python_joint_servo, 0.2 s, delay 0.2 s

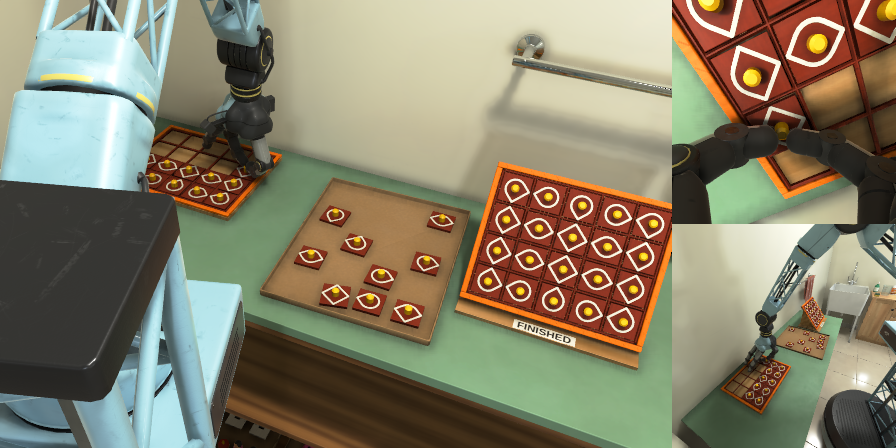R joints -2 52 -4 97 13 29 -56, 769 10 27, 5 6 -100, 71 70 8, 6, tips 0 -17 158, 30 111 167, 0 12 160, -30 111 167. Torso joints 538. Camera -282 -245 772, 76 4 -64, 9 -100 4
arm.servo_j([-0.038, 0.900, -0.065, 1.697, 0.228, 0.502, -0.980])
arm.gripper.move(0.006)
arm.move_thumb(0.000, -0.017, 0.158)
arm.move_index(0.030, 0.111, 0.167)
arm.move_middle(0.000, 0.012, 0.160)
arm.move_ring(-0.030, 0.111, 0.167)
torso.move(0.538)

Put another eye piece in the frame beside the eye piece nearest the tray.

arm.servo_j([-0.037, 0.870, -0.066, 1.713, 0.223, 0.516, -0.978])
arm.gripper.move(0.018)
arm.move_thumb(0.000, -0.024, 0.158)
arm.move_index(0.030, 0.120, 0.161)
arm.move_middle(0.000, 0.020, 0.160)
arm.move_ring(-0.030, 0.120, 0.161)
